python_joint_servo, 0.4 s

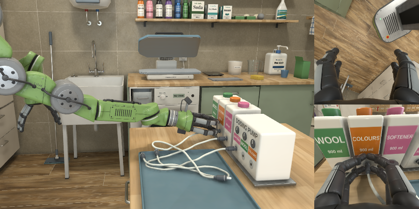R joints 41 15 37 27 84 30 -4, 542 -750 66, 37 -91 -19, -92 -38 0, 0, tips 19 -7 145, 18 7 145, -18 15 146, -18 -11 145. L joints -40 -8 46 80 106 164 115, 385 -57 35, 0 0 -100, -86 52 0, 126, tips 18 74 147, 18 -74 147, -18 -74 147, -18 74 147. Torso joints 746. Base. Camera -430 -879 400, 91 34 -26, 35 -94 1
right.servo_j([0.724, 0.259, 0.638, 0.473, 1.467, 0.517, -0.069])
right.gripper.move(0.000)
right.move_thumb(0.019, -0.007, 0.145)
right.move_index(0.018, 0.007, 0.145)
right.move_middle(-0.018, 0.015, 0.146)
right.move_ring(-0.018, -0.011, 0.145)
left.servo_j([-0.695, -0.138, 0.803, 1.397, 1.846, 2.862, 1.999])
left.gripper.move(0.126)
left.move_thumb(0.018, 0.074, 0.147)
left.move_index(0.018, -0.074, 0.147)
left.move_middle(-0.018, -0.074, 0.147)
left.move_ring(-0.018, 0.074, 0.147)
torso.move(0.746)
base.move(0.000, 0.000, 0.000)

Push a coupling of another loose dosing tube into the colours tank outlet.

right.servo_j([0.724, 0.262, 0.632, 0.475, 1.461, 0.518, -0.065])
right.gripper.move(0.027)
right.move_thumb(0.019, -0.021, 0.147)
right.move_index(0.018, 0.021, 0.147)
right.move_middle(-0.018, 0.022, 0.147)
right.move_ring(-0.018, -0.022, 0.146)
